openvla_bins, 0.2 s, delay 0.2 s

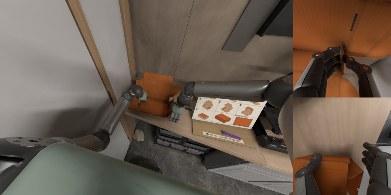R 210 119 753, -4 51 86, -24 83 -51, 107, tips 0 -62 145, 23 62 147, 0 62 147, -23 62 147. L -34 3 872, 11 20 97, -98 -15 14, 0, tips 0 8 144, 23 -9 147, 0 -6 147, -23 -3 144. Base. Camera 716, 0 -64 -77

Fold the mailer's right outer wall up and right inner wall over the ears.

128 128 128 128 128 128 255 128 128 128 128 128 128 128 128 128 128 128 128 128 128 128 128 128 128 0 128 128 128 128 128 128 128 128 128 128 128 128 128 128 128
